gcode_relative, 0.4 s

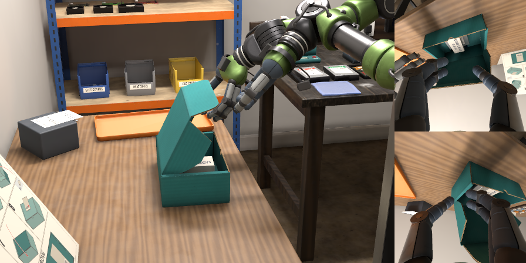R 391 -148 118, 52 28 -81, -52 85 -5, 22, tips 0 -20 145, 12 19 146, -12 19 147. L 336 24 198, 61 -11 -79, 33 93 13, 46, tips 0 32 146, 12 -31 147, -12 -31 147. Base. Camera 513 1135 596, -6 -92 -38, -100 8 -2

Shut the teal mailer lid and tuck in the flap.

T1 G91 G1 X21.3 Y-9.0 Z-6.6 A-11.0 B4.2 C22.3 S22.2
T2 G91 G1 X27.2 Y-21.8 Z44.9 A4.5 B13.2 C-18.8 S46.6
